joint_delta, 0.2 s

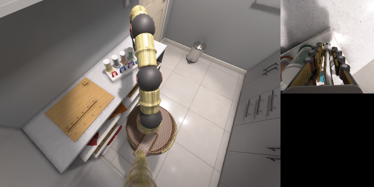R joints 49 35 19 60 0 65 -5, 517 -552 123, 0 -1 -100, -70 -72 0, 22. Torso joints 174. Base. Camera 12 132 795, 25 -37 -89, -83 -55 0

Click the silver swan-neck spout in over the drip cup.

R499501505504500491501490 B500500500
